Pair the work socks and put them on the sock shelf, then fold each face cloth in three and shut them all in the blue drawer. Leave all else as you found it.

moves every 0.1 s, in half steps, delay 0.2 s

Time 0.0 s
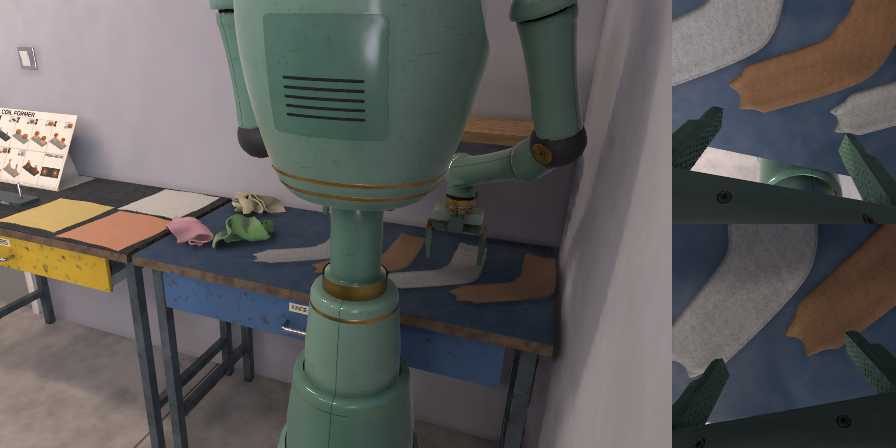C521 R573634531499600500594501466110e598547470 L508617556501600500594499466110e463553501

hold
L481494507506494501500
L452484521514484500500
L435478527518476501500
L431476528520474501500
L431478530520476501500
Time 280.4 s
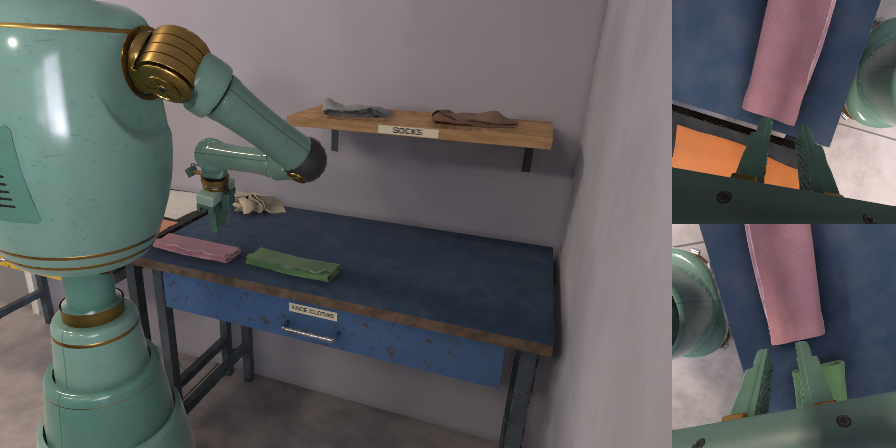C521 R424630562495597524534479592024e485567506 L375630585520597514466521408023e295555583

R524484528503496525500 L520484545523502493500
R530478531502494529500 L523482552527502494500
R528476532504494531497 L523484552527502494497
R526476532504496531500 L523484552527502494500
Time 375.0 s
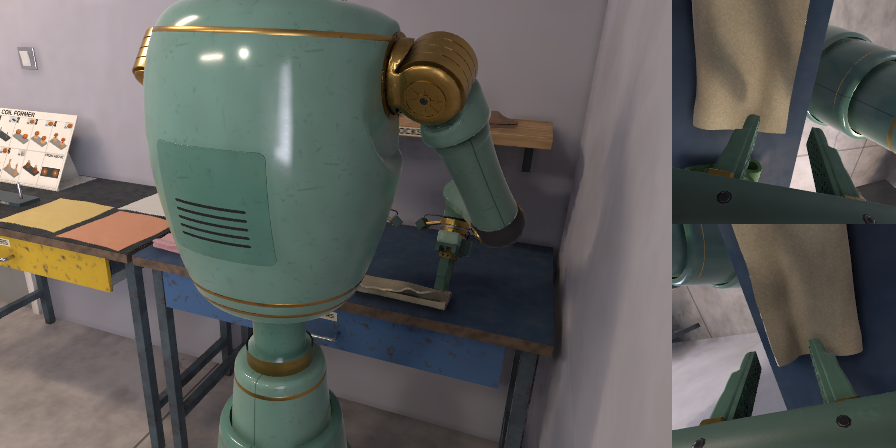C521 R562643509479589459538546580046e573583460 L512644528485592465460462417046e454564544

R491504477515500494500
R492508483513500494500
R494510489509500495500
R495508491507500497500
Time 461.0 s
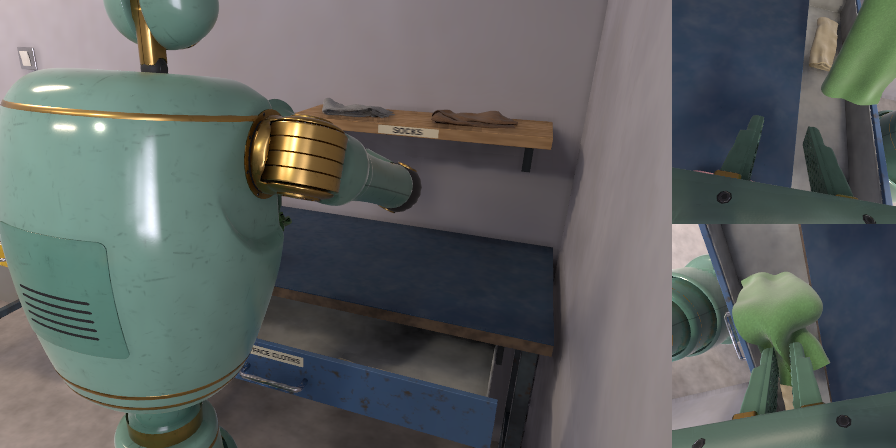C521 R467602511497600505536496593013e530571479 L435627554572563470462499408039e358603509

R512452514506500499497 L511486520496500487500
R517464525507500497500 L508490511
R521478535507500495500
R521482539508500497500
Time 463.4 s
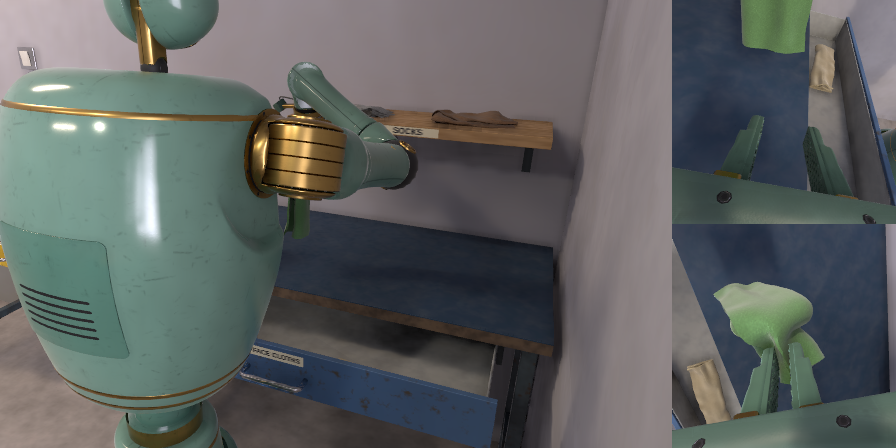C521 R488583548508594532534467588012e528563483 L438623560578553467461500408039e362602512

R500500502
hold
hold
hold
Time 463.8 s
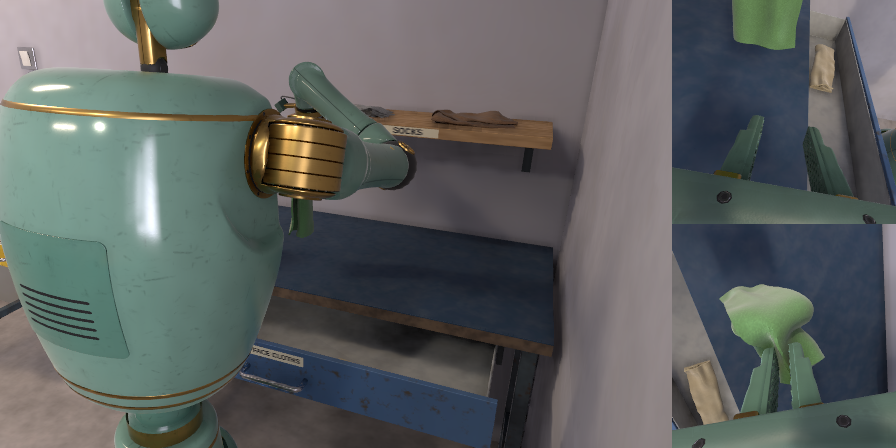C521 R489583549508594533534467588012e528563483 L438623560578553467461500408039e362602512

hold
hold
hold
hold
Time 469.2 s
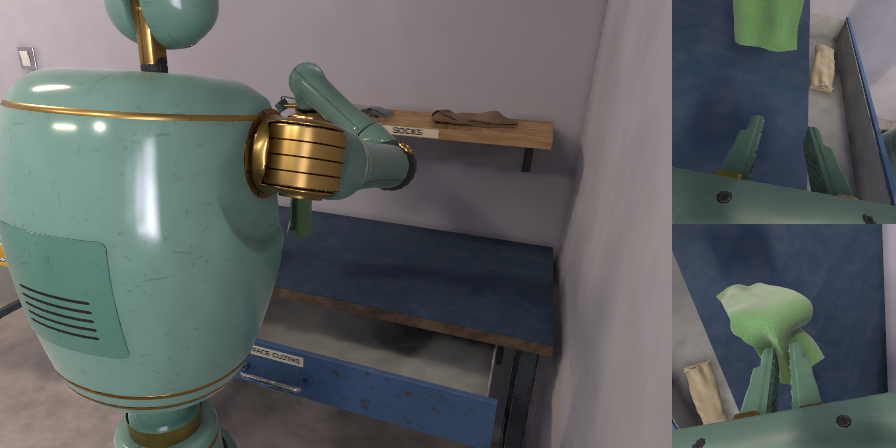C521 R489583549508594533534467588012e528563483 L438623560578553467461500408039e362602512

L517502496501484496500
R500498498500502500500 L517500496500482498500e506524473
R500498498500504500500 L517500494500482498500
R500498500500504500500 L519498495501482496500
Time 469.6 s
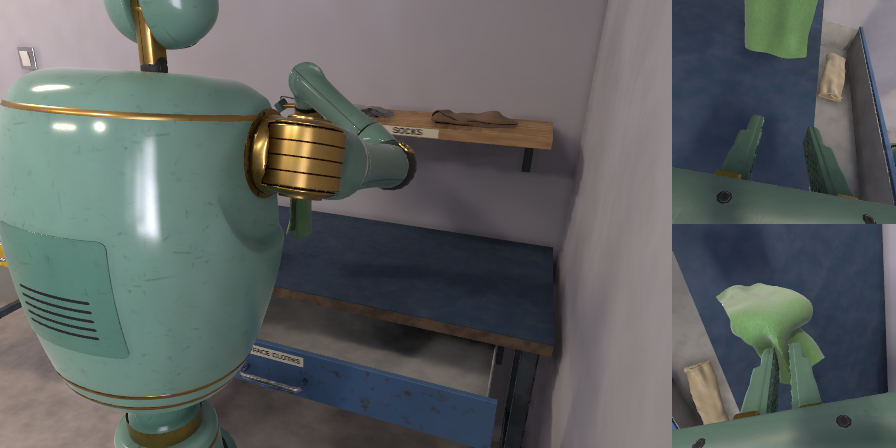C521 R489583549508594533535467588012e528563483 L441624559582551475471501404039e362605509

R500498500500506500500 L517498496501482496500
R500498498500510500500 L517500496501484496500
R500498498500512500500 L517502496500484498500
R500498500500514500500 L517500496500482498500
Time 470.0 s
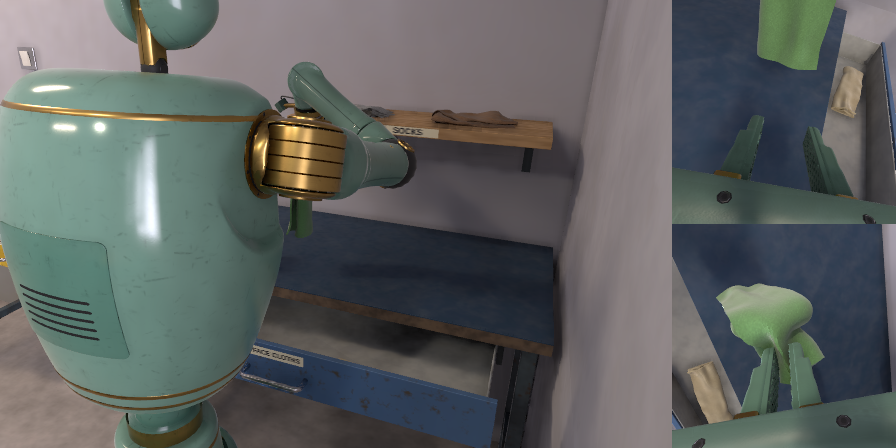C521 R489583549509594532538467586012e527562483 L445624558586549487484501401039e364610503

R498498500500516500500 L519500495501482496500
R498498498500518500497 L519502497501484496500
R500498498502520500500 L517500496501484496500
R500500498500522500500 L515500496501482496500
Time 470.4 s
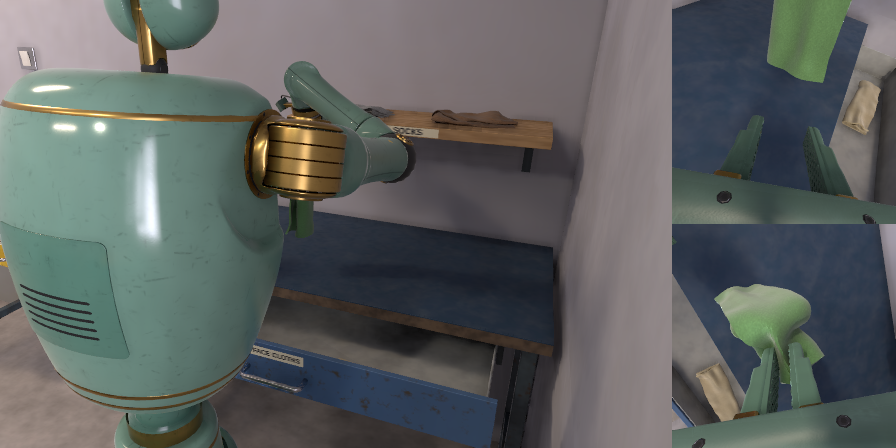C521 R489583549512594531547467582012e527560484 L448624558588548497496502400039e365613497

R500500498500524500500 L517500496501482496500
R498498498500526500500e491486507 L515500496500482498500
R500498500500526500500 L515502494500482498500
R500498500500528500500 L515500496501484496500
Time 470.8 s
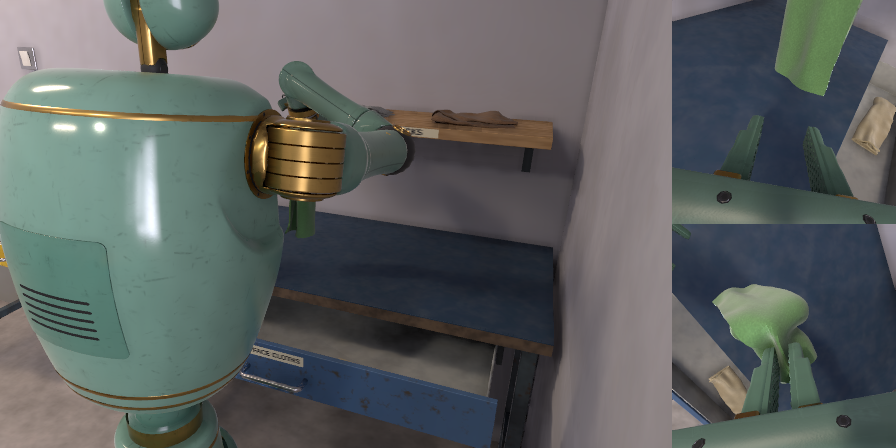C521 R489583549518594528562467571011e527556485 L452624557589545510511502401039e368617491

R500498500500528500500 L515500496501484496500
R500498500500528500500 L517500496501482496500
R498500498500526500500 L517502494500482498500e532512462
R500498498500526500500 L515502494500484498500
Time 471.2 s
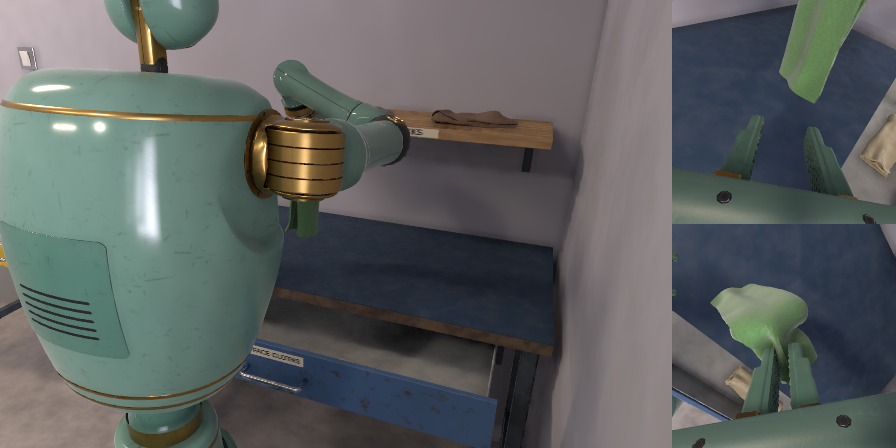C521 R488583550524594524575467557011e524552487 L455625557588543522523501403039e372619484

R500498498500524500500 L515500496501484496500
R498498500500522500500 L515500496501482496500
R500500500502522500500 L515500496500482498500
R500498500502520500500 L515500496500482498500
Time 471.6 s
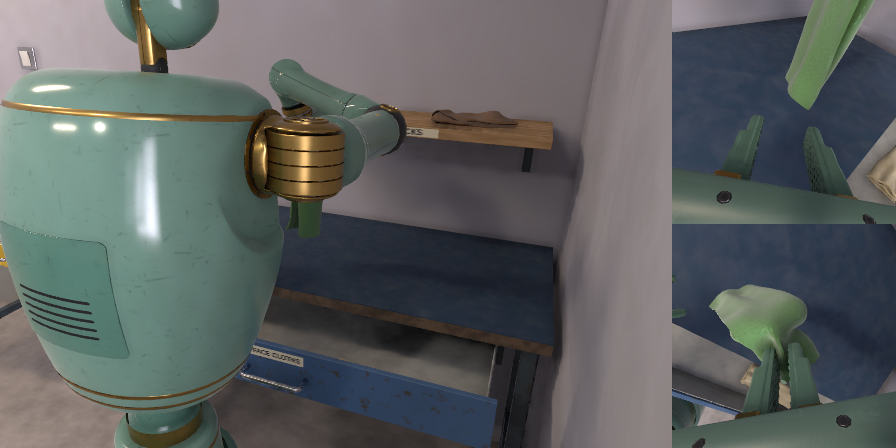C521 R488583549528594519585467541010e522548488 L459625556585541533536501407039e378621476

R500498498500516500500 L515502494501482496500
R500496500500514500500 L513500494501484496500
R500498500500512500500
R500500500500510500500 L502498498
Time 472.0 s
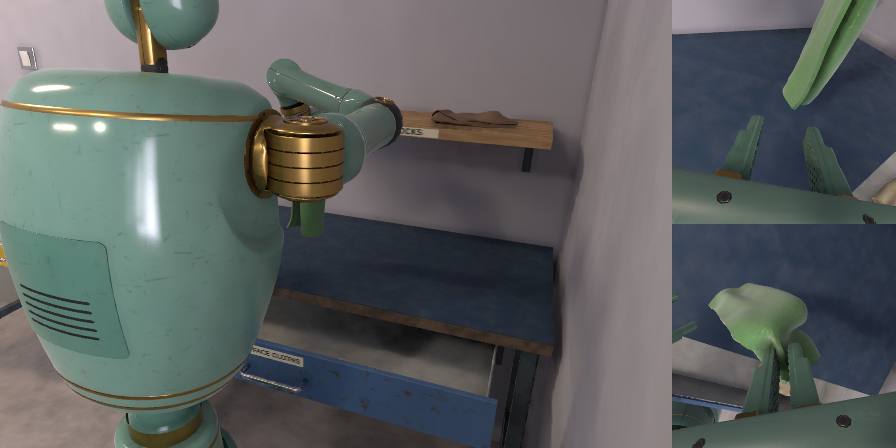C521 R488583550530594515590467529010e520544489 L462626555581539544548500412039e385622468

R500500500500508500500 L500500500
R500498498500506500500
hold
R498498498500502500500
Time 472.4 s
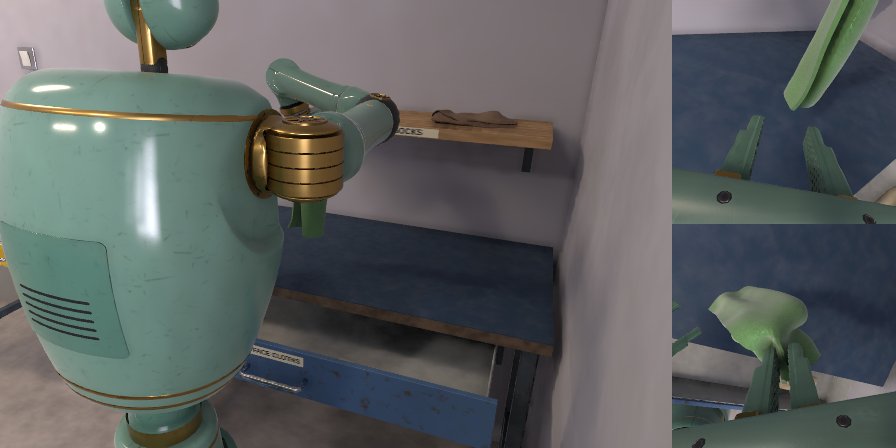C521 R488583550531594512592467522010e519543490 L463626555580539546550500413039e387622466

R498500498500502500497
hold
hold
R500498500
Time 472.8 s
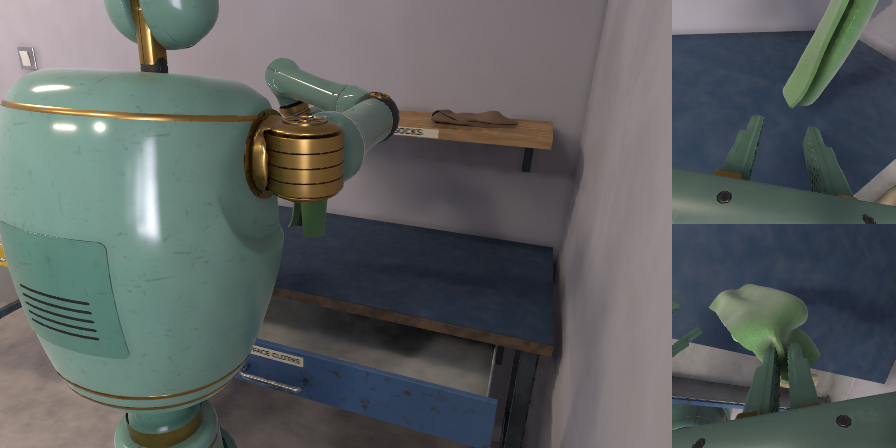C521 R488583550531594512592467521009e519542490 L463626555580539546550500413039e387622466

hold
hold
hold
hold
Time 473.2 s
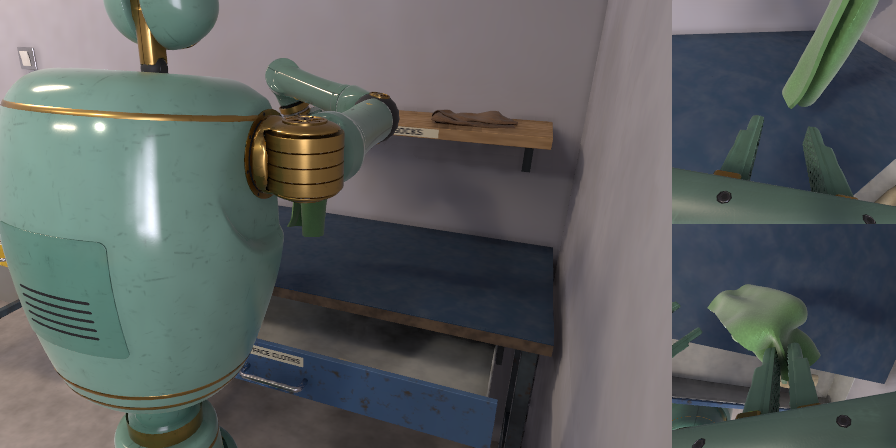C521 R488583550531594512592467521009e519542490 L463626555580539546550500413039e387622466

hold
L500498498
hold
hold
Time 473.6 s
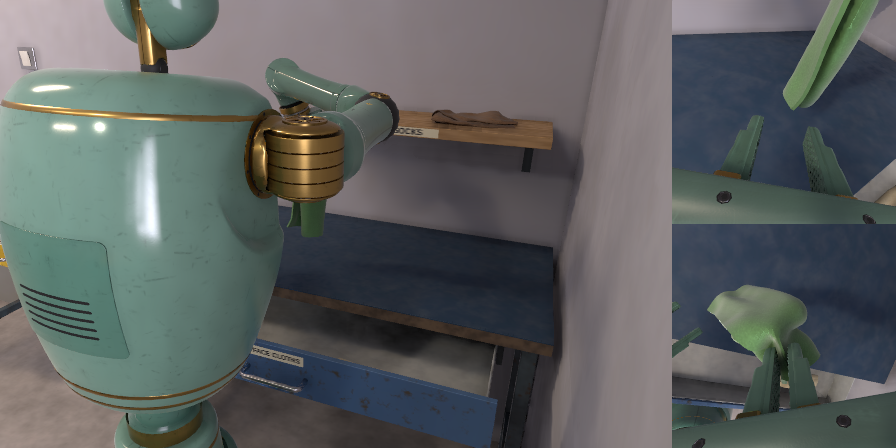C521 R488583550531594512592467521009e519542490 L463626555580539546550500413039e387622466

hold
hold
hold
hold
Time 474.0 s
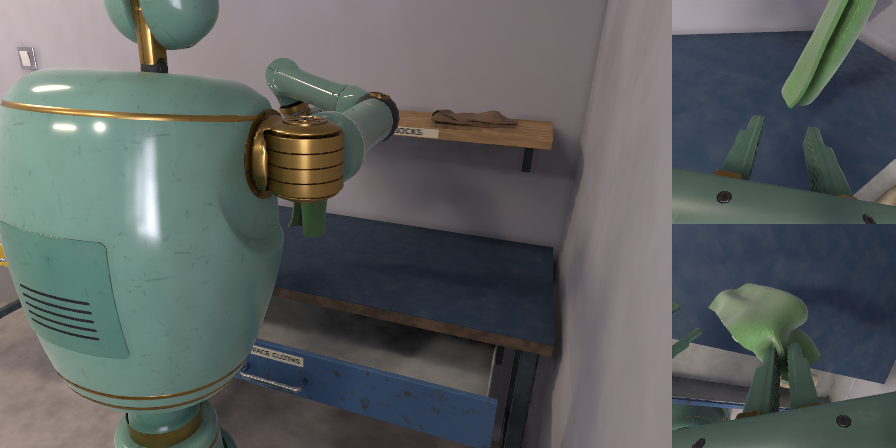C521 R488583550531594512592467521009e519542490 L463625555580539546550500413039e387622466

hold
hold
hold
hold
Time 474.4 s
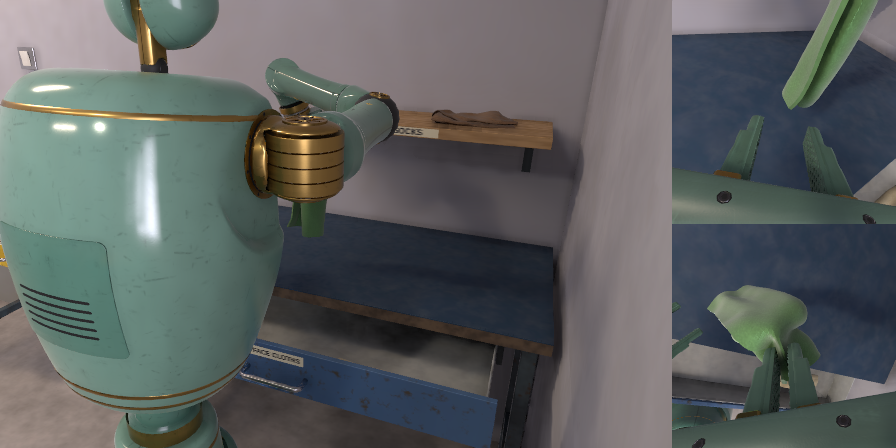C521 R488583550531594512592467521009e519542490 L463625555580539546550500413039e387622466

hold
hold
hold
hold
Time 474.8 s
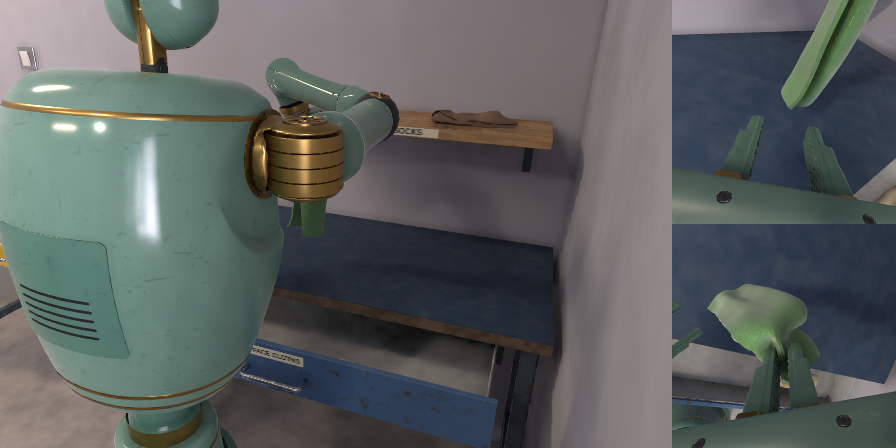C521 R488583550531594512592467521009e519542490 L463625555580539546550500413039e387622466

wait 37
L512500502500498500496
L525498506e512498512
L529496508e507498519
L523498507e505498521
L519498509
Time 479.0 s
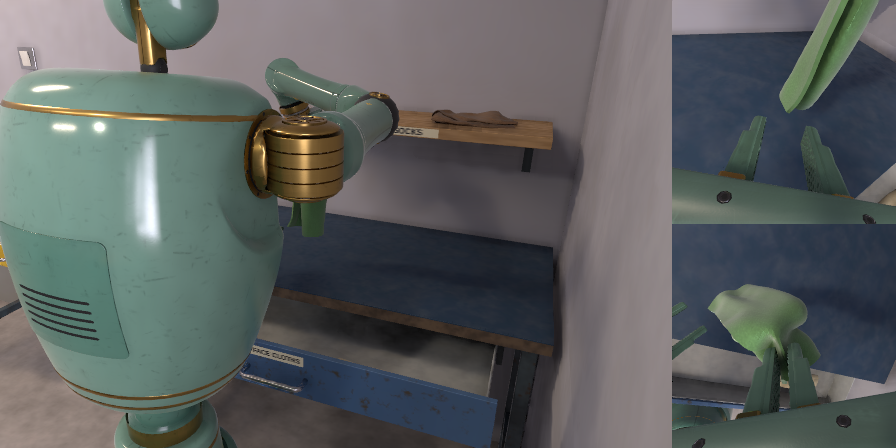C521 R488583550531594512592467521009e519542490 L465625555580539547551500414035e389622467

L517496510
L516498512
L514498514
L514498512
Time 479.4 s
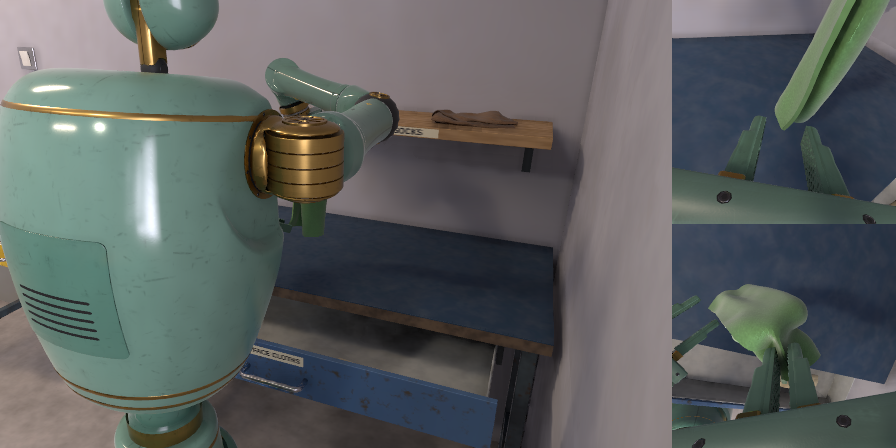C521 R488583550531594512592467521009e519542490 L470625557580539547551500414035e391621471

L512498512
L507498507
hold
hold
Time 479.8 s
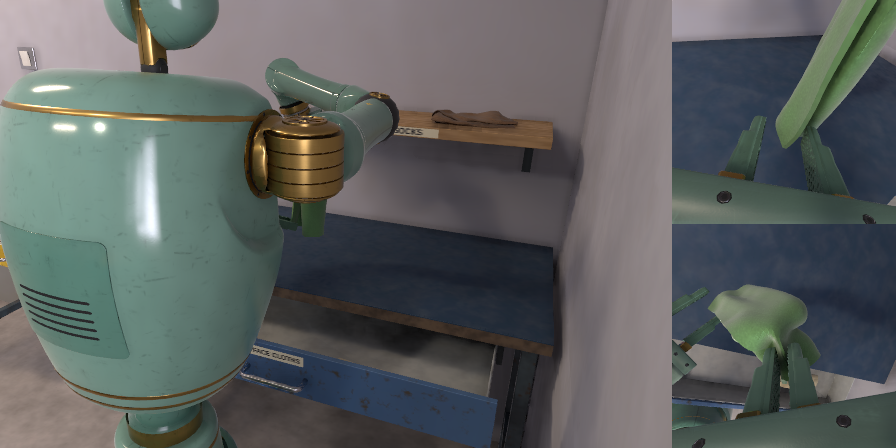C521 R488583550531594512592467521009e519542490 L473625560580539547551500414035e393620474

L500498498502500500495
hold
L500500500500500500495
hold
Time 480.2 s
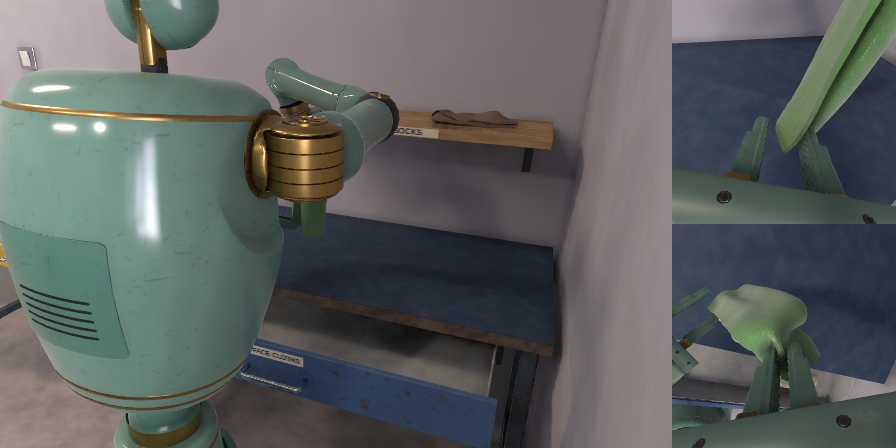C521 R488583550531594512592467521009e519542490 L474625561579538547551500414030e394620474

L498498500500500500495
hold
L500500498500500500495
hold
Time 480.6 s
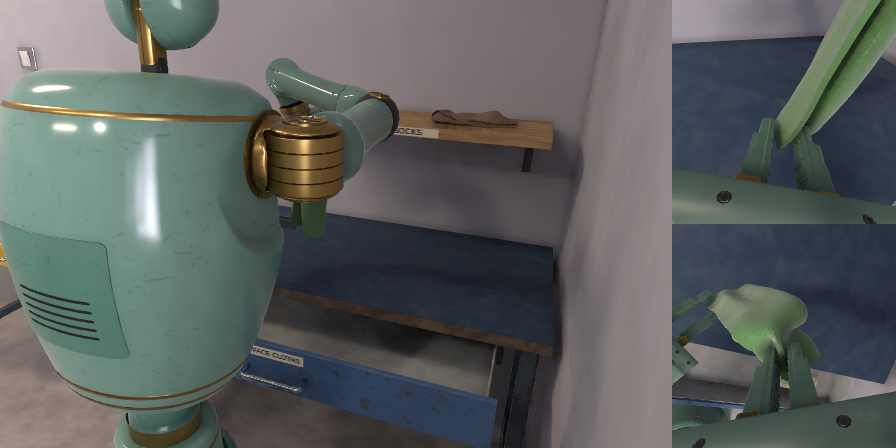C521 R488583550531594512592467521009e519542490 L474625561580538547551500414019e394620474

hold
hold
L498498500500500500495
hold
L500498500500500500497
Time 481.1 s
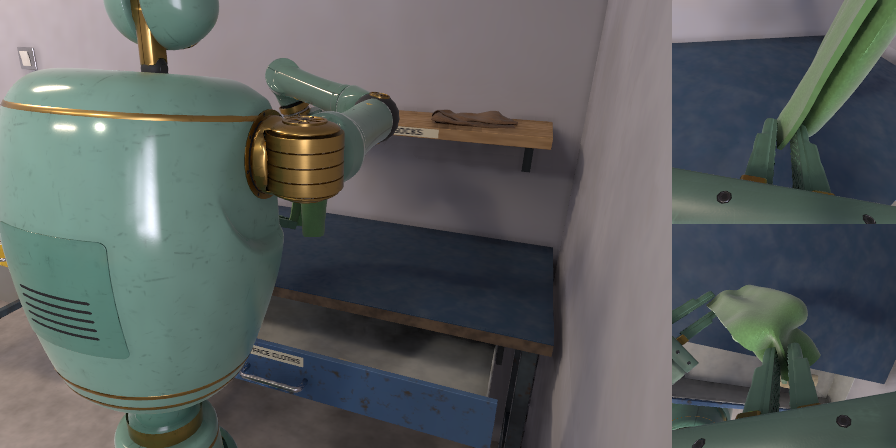C521 R488583550531594512592467521009e519542490 L474625561579538547551500414014e394620474

hold
L500500498500500500497
hold
hold
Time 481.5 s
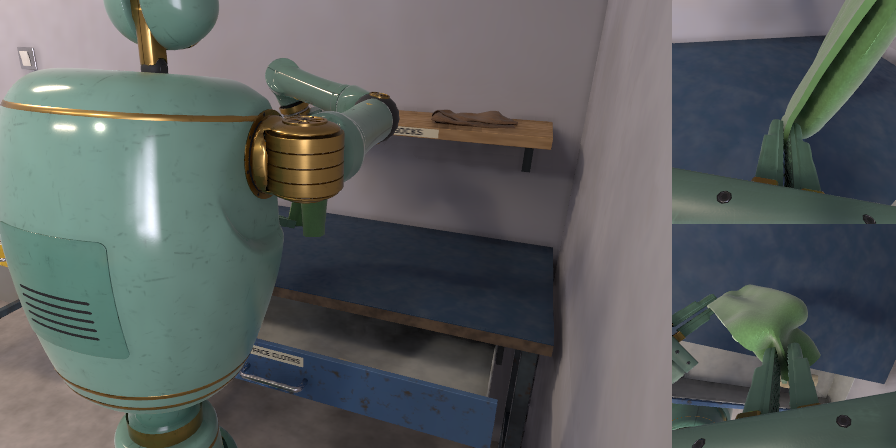C521 R488583550531594512592467521009e519542490 L474625561579539547551500414004e394620474

L500498500
hold
L500498500500500500505
hold
hold
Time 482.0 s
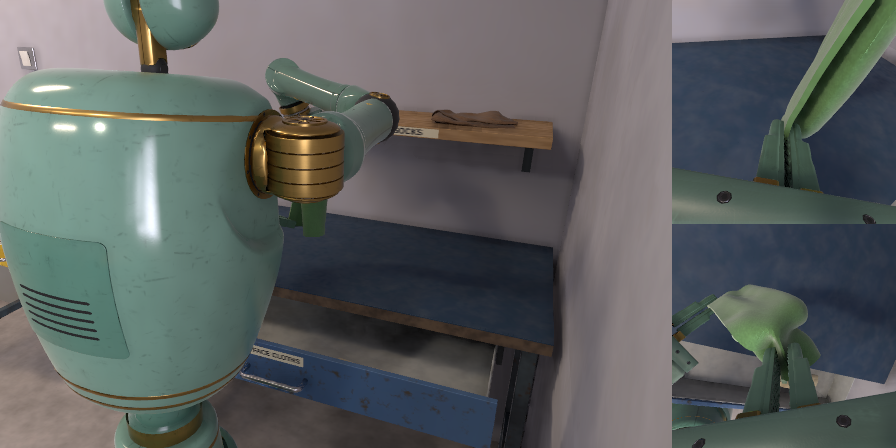C521 R488583550531594512592467521009e519542490 L474625561579539547551500414003e394620474

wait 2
R508502497504492503500e520524491 L492488501499512508500
R517506494507482505500e537536485 L486476502500522516500
R521510495507478507500 L485474504499526518500
R521508495507478507500 L485472504497526518500
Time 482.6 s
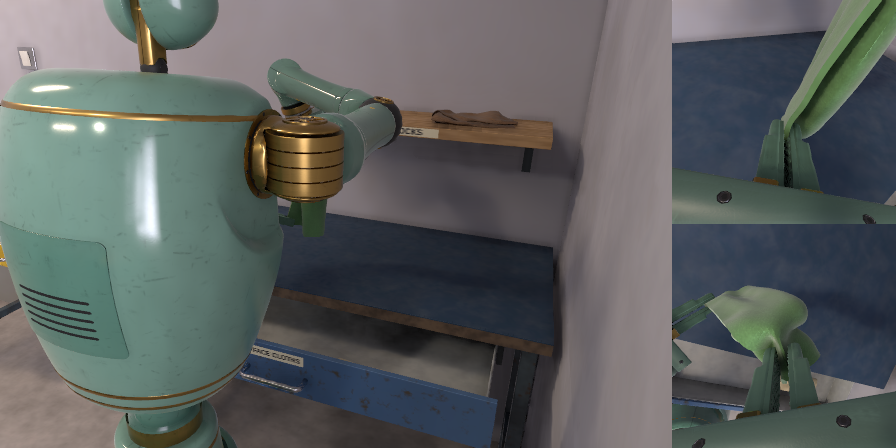C521 R490583549529594515591468525009e520544489 L473623561580542542546502411003e393620477

R519506495509478507500 L483472504497528518500
R519508493507478507500 L483472504497528518500
R519508493507478507500 L483472506497526518500e489470565
R519506493507478507500 L481472505499526518500e491466563
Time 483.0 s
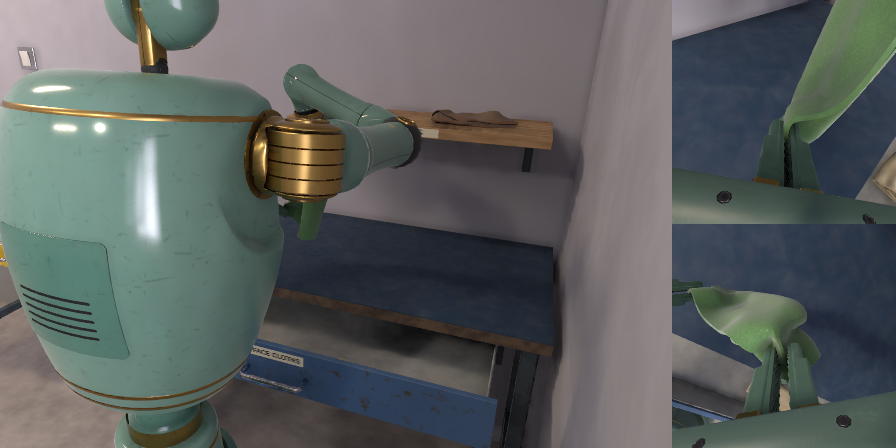C521 R494585548521595525588471538009e529552484 L469617562581553526527506404003e387617491

R518506490507478507500 L479472503499528518500e489464563
R516508490507478507500 L479472503499526520500
R511516495507480509500 L488470502501518520500
R506524501505480511500 L494470501505512523500
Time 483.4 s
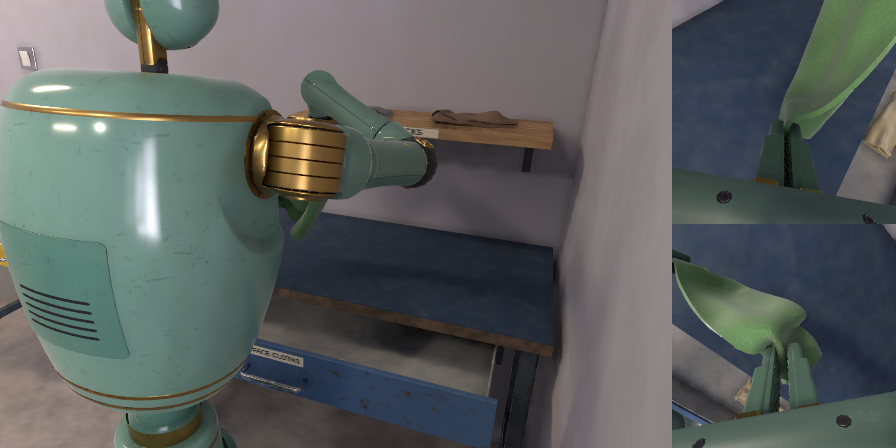C521 R498587546510594533581473551009e536561478 L465611563576564510506507400003e385610505

R504528501504480513500 L496470499507508523500
R504528501504480515500 L496468499507508523500
R504526501504478515500 L496468499507508523500
R504524501504478513500 L496468499507508523500
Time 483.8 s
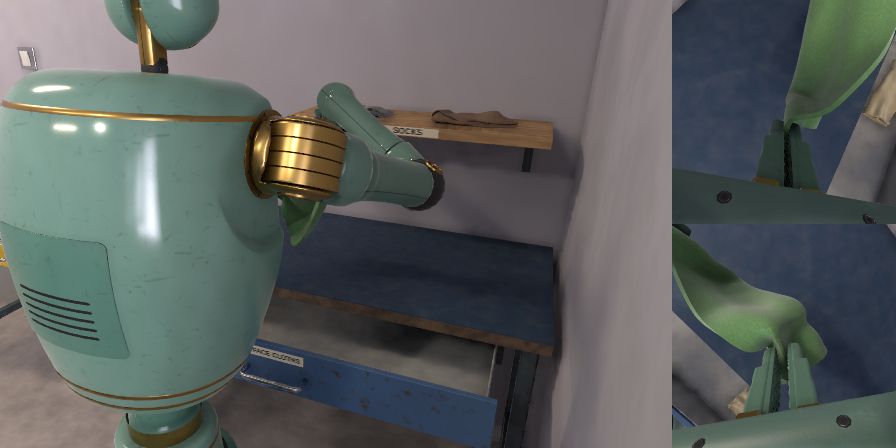C521 R500592546496593537575478562009e539570473 L463605564564576506496511401003e384602515

R502526500504480513500 L496468499507508523500
R502528500504480515500e495538479 L494466501507508523500
R502526498504480515500 L494466501507508523500
R500526498504480515500 L494466501507508521500
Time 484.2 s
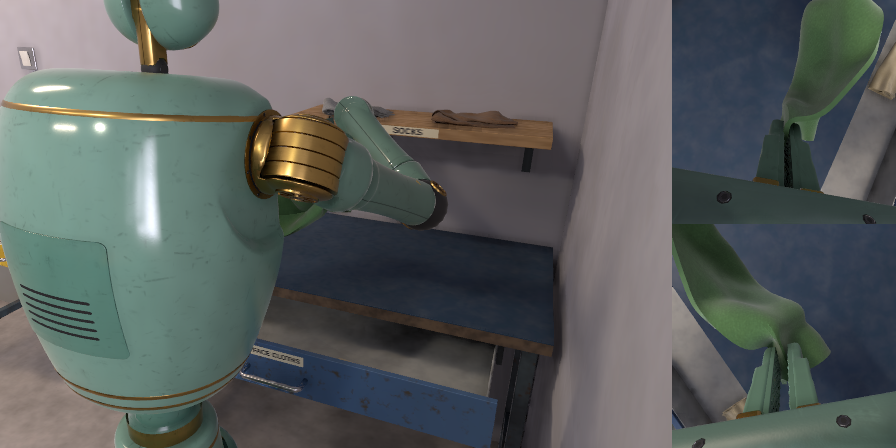C521 R501598547481590538566483573009e540577467 L463598564550586507488515402003e386592524

R493524503502482512500 L498468502507508519500
R485524506502486512500 L502472500507506519500e519460519
R481522507500488514500 L504474499508504517500
R483522508498488514500 L506472499510504518500
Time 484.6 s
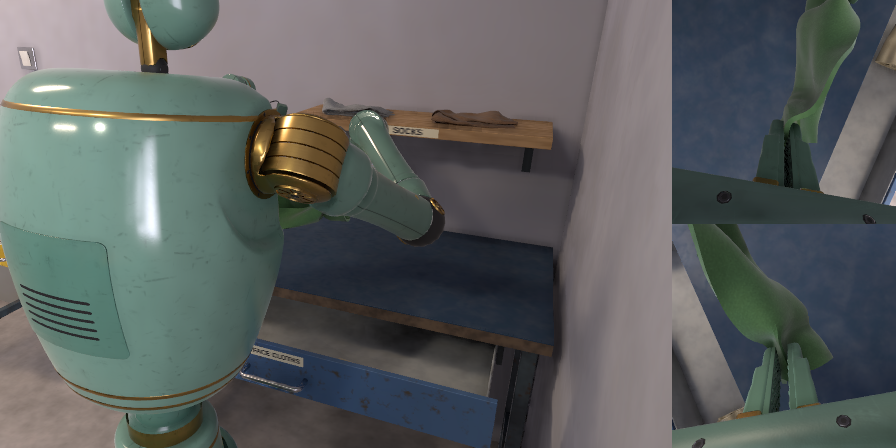C521 R500604547466587536557488582009e539584464 L462591565536593510480518404003e388581531

R485520508500490512500 L506472499510506518500e511448520
R485522508500490512500 L504472499508506517500e507442519
R485522508500488512500 L504472501508504517500e512444516
R482520510500488514500 L504470501510504518500e516444512
